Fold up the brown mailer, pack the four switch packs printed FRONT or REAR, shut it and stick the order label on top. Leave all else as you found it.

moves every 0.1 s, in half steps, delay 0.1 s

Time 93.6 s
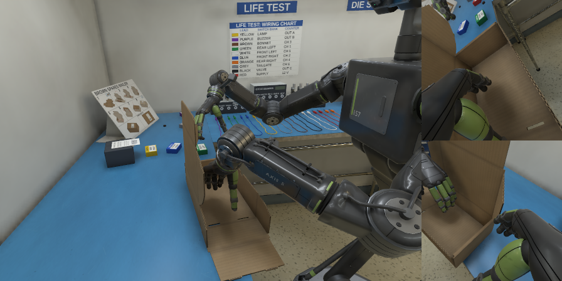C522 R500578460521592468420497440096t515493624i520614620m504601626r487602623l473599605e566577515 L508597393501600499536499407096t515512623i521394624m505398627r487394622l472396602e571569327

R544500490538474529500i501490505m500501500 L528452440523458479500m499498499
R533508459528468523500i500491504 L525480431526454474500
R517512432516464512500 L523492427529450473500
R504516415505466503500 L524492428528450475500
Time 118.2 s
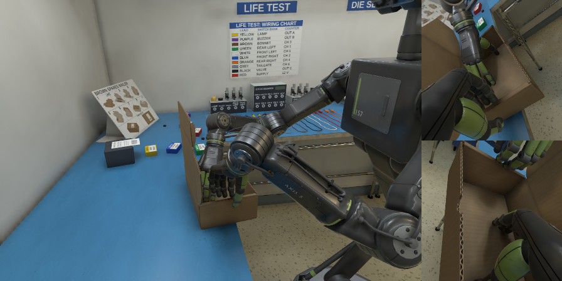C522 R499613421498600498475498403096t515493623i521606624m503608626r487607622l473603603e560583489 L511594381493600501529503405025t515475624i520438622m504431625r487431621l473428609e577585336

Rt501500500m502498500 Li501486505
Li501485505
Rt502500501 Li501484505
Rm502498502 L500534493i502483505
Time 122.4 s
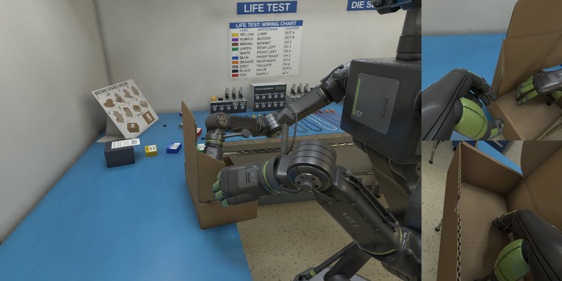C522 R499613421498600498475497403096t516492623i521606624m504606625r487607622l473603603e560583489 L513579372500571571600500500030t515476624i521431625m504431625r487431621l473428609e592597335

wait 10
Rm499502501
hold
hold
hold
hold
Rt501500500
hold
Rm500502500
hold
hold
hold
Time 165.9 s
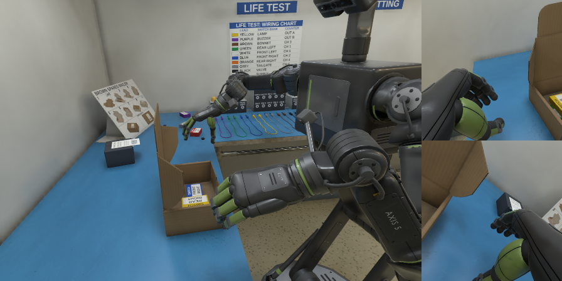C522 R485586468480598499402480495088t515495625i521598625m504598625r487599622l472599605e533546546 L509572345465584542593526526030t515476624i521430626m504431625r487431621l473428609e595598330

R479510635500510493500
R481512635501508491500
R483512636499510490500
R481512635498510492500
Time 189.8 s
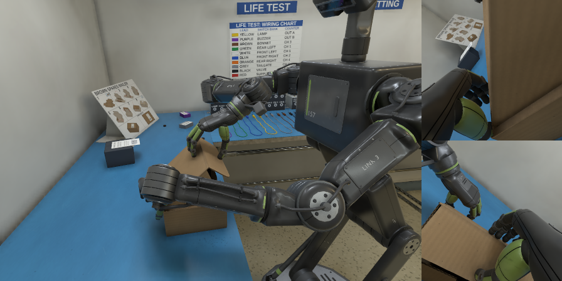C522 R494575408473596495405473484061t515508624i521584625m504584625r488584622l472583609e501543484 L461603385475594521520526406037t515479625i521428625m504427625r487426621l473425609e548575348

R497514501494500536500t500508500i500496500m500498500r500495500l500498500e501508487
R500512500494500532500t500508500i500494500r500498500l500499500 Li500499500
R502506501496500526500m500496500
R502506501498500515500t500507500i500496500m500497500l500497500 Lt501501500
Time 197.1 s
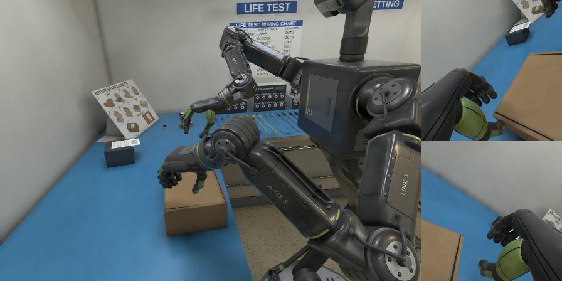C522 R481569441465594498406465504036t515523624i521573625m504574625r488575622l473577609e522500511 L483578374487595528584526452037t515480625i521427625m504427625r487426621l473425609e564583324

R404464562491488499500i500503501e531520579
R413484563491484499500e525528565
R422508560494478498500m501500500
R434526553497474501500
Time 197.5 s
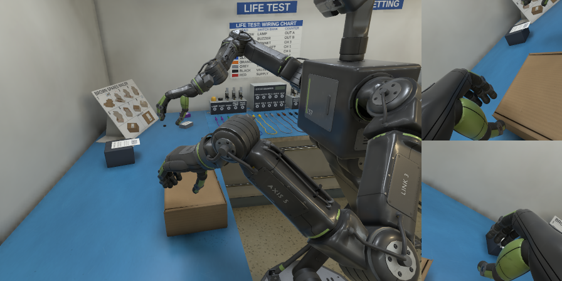C522 R460561453467594489406466499040t515520625i521574625m503574625r488575622l473577609e529504527 L484577374486595528584526452037t515480625i521427625m504427625r487426621l473425609e564583324

R443530549498474503500
R447524547496476507500
R448510552495478511500e510544532
R448498560494480517500e512536529
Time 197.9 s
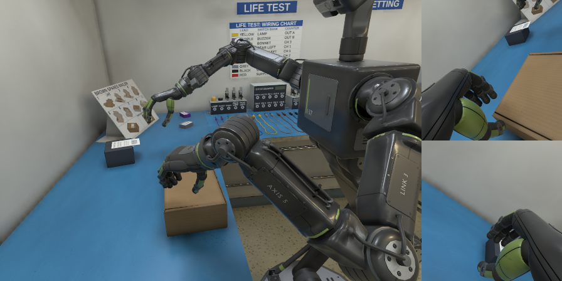C522 R445567465467592480409463480040t515519625i521574626m504574625r488575622l473577609e532514537 L483578374487595528584526452037t515480625i521427625m504427625r487426621l473425609e564583324

R446490567493482522500e515528526
R448488571494484525500e508522517
R451500573496486526500
R459514569496488526500
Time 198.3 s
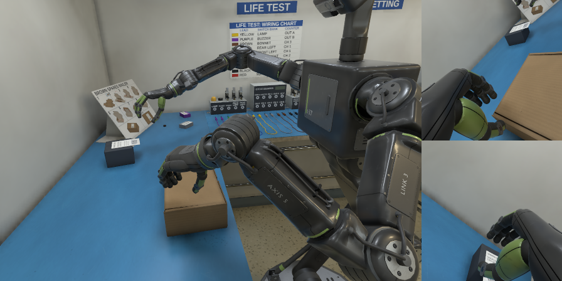C522 R432565480456585471419448471040t515519625i521574626m504574625r488575622l473577609e535519542 L484577374486595528584526452037t515480625i521427625m504428625r487426621l473425609e564583324

R467542564498488522500
R474560559501490522500
R486570553503492518500
R497568543503494514500
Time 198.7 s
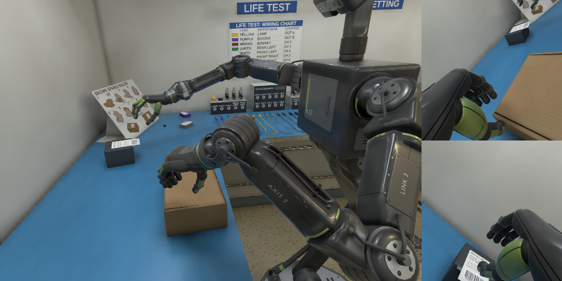C522 R425573492447578467430437465040t515519625i521574626m504574625r488575622l473577609e534531544 L483578374487595528584526452037t515480625i521427625m504427625r487426621l473425609e564583324

R501540522502496508500
R501512506
hold
hold
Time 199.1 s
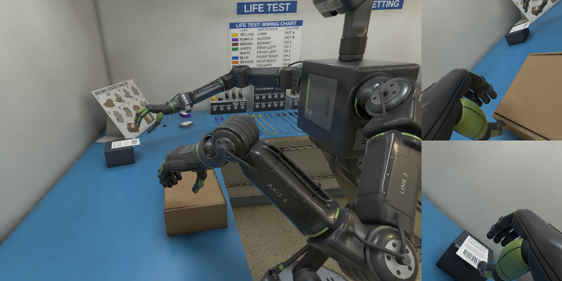C522 R424583498443574466436433462040t515519625i521574626m504574625r488575622l473577609e535540545 L483577374487595528584526452037t515480625i521427625m504428625r487426621l473425609e564583324

hold
R504498498
R503496495
hold
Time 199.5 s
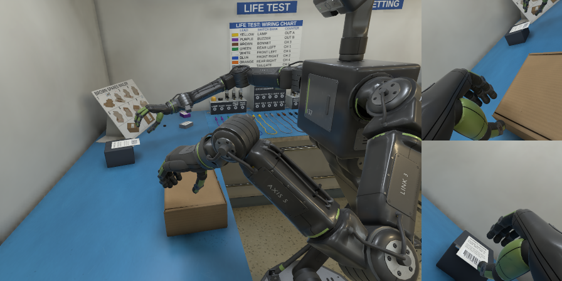C522 R424583498443575466436433462040t515519625i521574626m504574625r488575622l473577609e535540545 L483578374487595528584526452037t515480625i521427625m504427625r487426621l473425609e564583324

hold
hold
R506520499491498514500t500506500i500494500m500495500r500495500l500496500
R508544503483498527500e508586495
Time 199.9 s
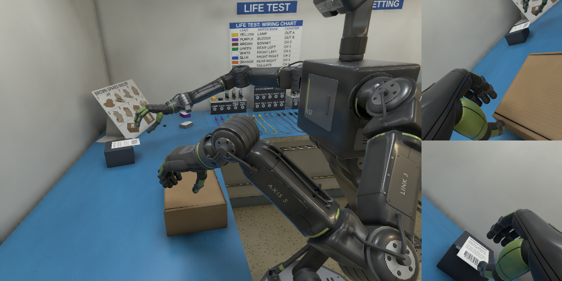C522 R424583497443575466436433462040t515519625i521574626m504574625r488575622l473577609e535540545 L483577374487595528584526452037t515480625i521427625m504427625r487426621l473425609e564583324

R508558510480500532500t500506500i500494500m500495500r500495500l500496500
R502550504481500533500t500501500i500499500m499500500r499495500l500495500
R492542495487500525500t500510498i500494499m500497500
R479524484490500515500t500502500i500498500m500497500r500498500
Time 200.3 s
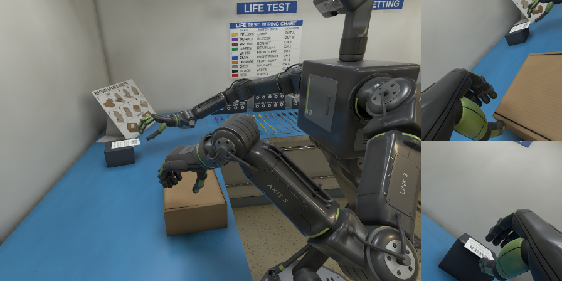C522 R424592498429555457453417471028t515525625i521568626m504569625r488569622l473572609e536557542 L483577374487595528584526452037t515480625i521427625m504427625r487426621l473425609e564583324

R472510480494500510500t501510498i500494499m500497500
R475506480497500505500t500497500i500501500
R487500487i500502500
Rt499495501
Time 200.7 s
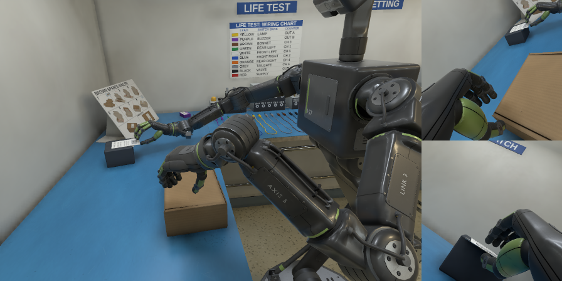C522 R419596494425547454460412476017t516532623i521563625m504567625r488567622l473569609e530564533 L483578374487595528584526452037t515480625i521427625m504427625r487426621l473425609e564583324

hold
hold
hold
hold
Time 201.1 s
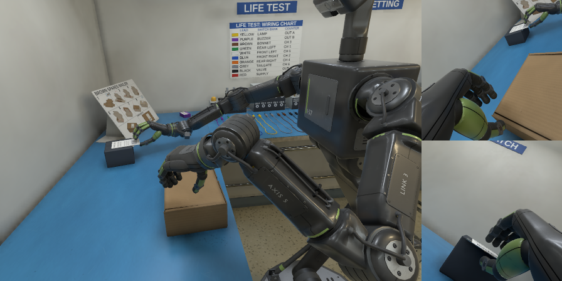C522 R418596494425547454460412476024t515527624i521566625m504566625r488567622l473569609e530564532 L484578374487595528584526452037t515480625i521427625m504427625r487426621l473425609e564583324

hold
hold
R502498501
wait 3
Rt500505500i500495500m500495500r500494500l500495500
hold
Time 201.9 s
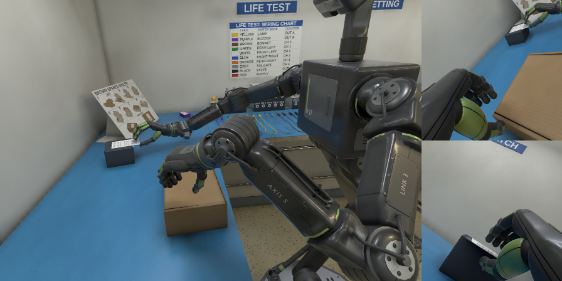C522 R418596494425547454460412476024t515528624i521566625m504566625r488567622l473569609e530564532 L483578374487595528584526452037t515480625i521427625m504427625r487426621l473425609e564583324

Rt500505500i500495500m500495500r500494500l500495500
Rt500504500i500495500m500495500r500494500l500495500
Rt500504500i500495500m500495500r500494500l500495500
Rt500504500i500495500m500495500r500494500l500495500
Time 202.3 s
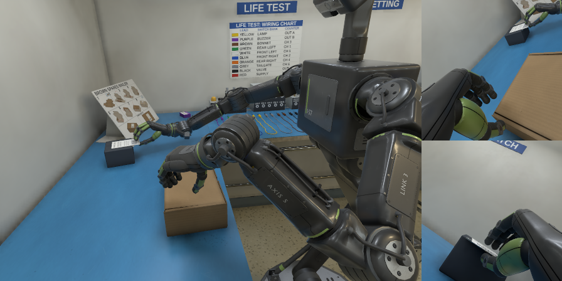C522 R418596494425547454460412476012t515533624i521560625m504560625r488560622l473563609e530564532 L483577374487595528584526452037t515480625i521427625m504428625r487426621l473425609e564583324

Rt500504500i500495500m500495500r500494500l500495500
Rt500505500i500495500m500495500l500495500
Rt500505500i500494500m500495500l500495500
Rt500501500i500498500m500499500r500496499l500495500
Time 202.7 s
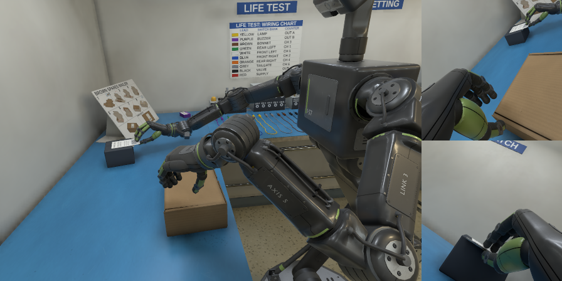C522 R418596494425547454460412476001t515538625i521554626m504554626r488552622l473556609e530564532 L483578374487595528584526452037t515480625i521427625m504428625r487426621l473425609e564583324

Rt501509497i500496498m500498499l500495500
R503498499t502517493i499492496m500496497
Rt502524490i499492496m500495497
Ri499492495r501497499
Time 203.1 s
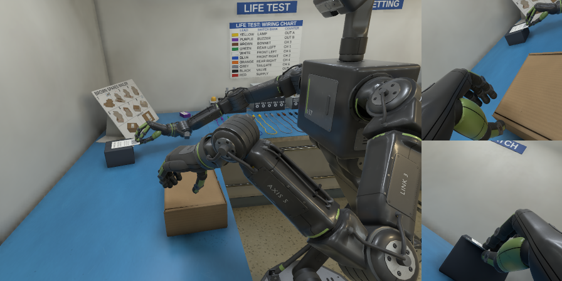C522 R418596494425547454460412476000t515538625i521551626m504553625r487550622l473550610e530564532 L483578374487595528584526452037t515480625i521427625m504427625r487426621l473425609e564583324

R503492499t502524491i500490496m501494498l500499500
R504482500500500500500t502522491i500488495
R504468500i500487494m501493497r500496498
R509454501t502519492i498486494
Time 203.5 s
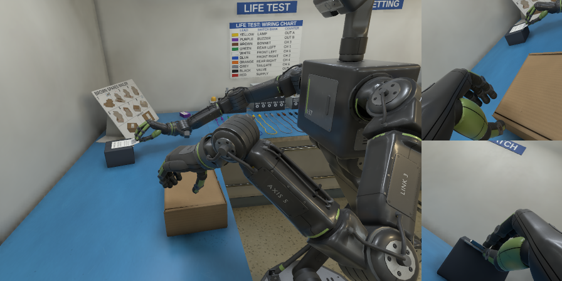C522 R418595494424547454460412476000t515542624i521553626m504552626r488551622l473549609e530563533 L483578374487595528584526452037t515480625i521427625m504428625r487426621l473425609e564583324

R514438504
R519426507
R525422509
R530422512
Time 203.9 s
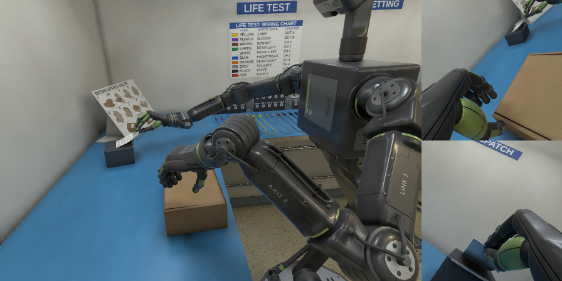C522 R420583495424547454460412476000t515543624i519553626m504552626r488547620l473549609e534558540 L484577374487595528584526452037t515480625i521427625m504428625r487426621l473425609e564583324

R532420513
R534416514
R527434510e526466526
R516466505e511478512
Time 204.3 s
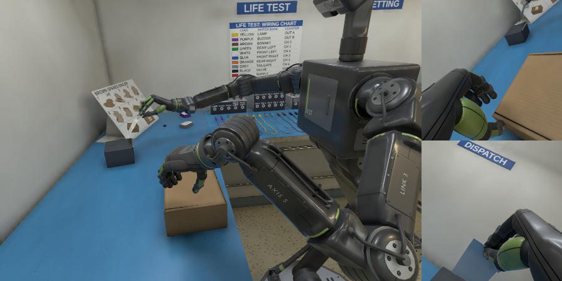C522 R426566498424547454460412476000t515543624i519553626m504552626r488547620l473549609e541550549 L483578374487595528584526452037t515480625i521427625m504428625r487426621l473425609e564583324

hold
hold
hold
R508494465506496494500
